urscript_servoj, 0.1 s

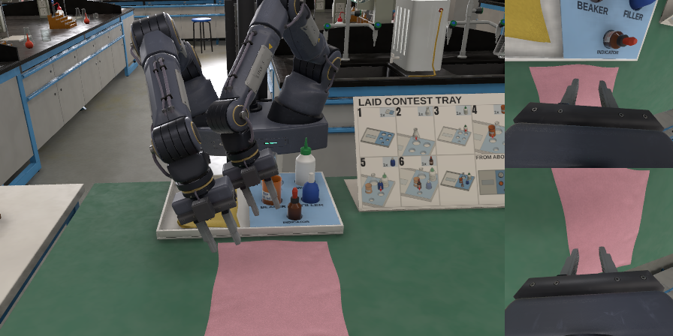R joints -8 70 -5 49 5 61 4, 654 -60 904, 1 34 -94, 2 94 34, 38. L joints -36 67 -16 76 -23 61 42, 512 27 901, 0 34 -94, 1 94 34, 38. Torso joints 578. Base. Camera 1433 -17 1404, -91 2 -41, 3 100 -2
servoj([-0.1326, 1.2264, -0.0895, 0.8473, 0.0894, 1.0580, 0.0737]) # right
rq_move(166) # right
servoj([-0.6345, 1.1607, -0.2771, 1.3202, -0.4040, 1.0571, 0.7380]) # left
rq_move(167) # left
set_torso([0.578])
set_base([0.000, 0.000, 0.0000])

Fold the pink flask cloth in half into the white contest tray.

servoj([-0.1330, 1.2432, -0.0866, 0.8174, 0.0742, 1.0890, 0.0352]) # right
servoj([-0.6144, 1.1577, -0.2822, 1.3163, -0.3854, 1.0564, 0.7565]) # left
set_base([0.000, 0.000, -0.0002])
